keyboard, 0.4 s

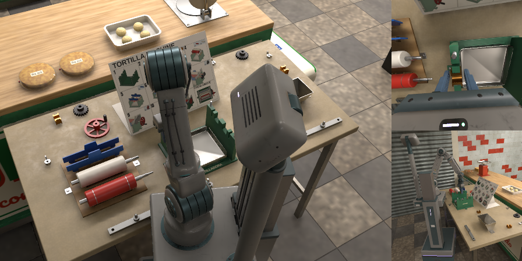R -46 1162 950, 0 100 -1, 87 0 49, 35. Base. Camera 2103, 3 76 65, 100 -4 0

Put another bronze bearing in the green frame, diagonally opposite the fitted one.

> r31
